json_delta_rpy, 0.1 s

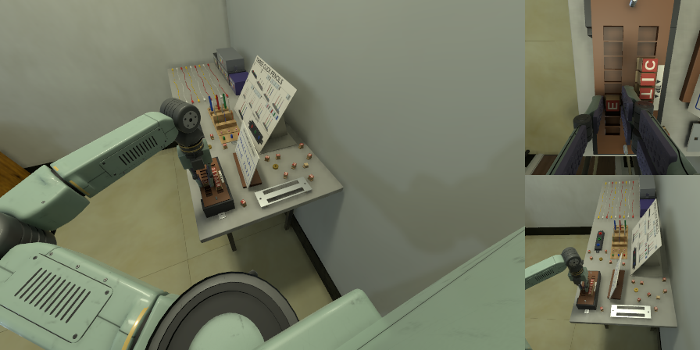R 678 -18 860, 0 0 -100, -3 -100 0, 23. Base. Camera 228 -32 1346, 61 -27 -75, -41 -91 0

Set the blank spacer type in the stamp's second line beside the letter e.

{"arm": {"position": {"x": -0.3, "y": 0.2, "z": 0.6}, "grip": 0.21}}
